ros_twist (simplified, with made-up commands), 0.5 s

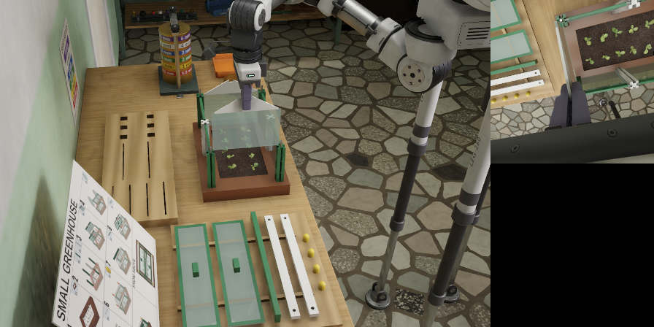R 696 37 278, 0 0 -100, -1 -100 0, 3. Base. Camera 906 1211 1013, -14 -78 -61, -99 17 1

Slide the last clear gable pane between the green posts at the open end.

twist: {linear: {x: 0.000, y: 0.000, z: -0.024}, angular: {x: 0.00, y: 0.00, z: 0.00}}
gripper: {position: 0.000}
cmd_vel: {linear: {x: 0.000, y: 0.000}, angular: {z: 0.000}}
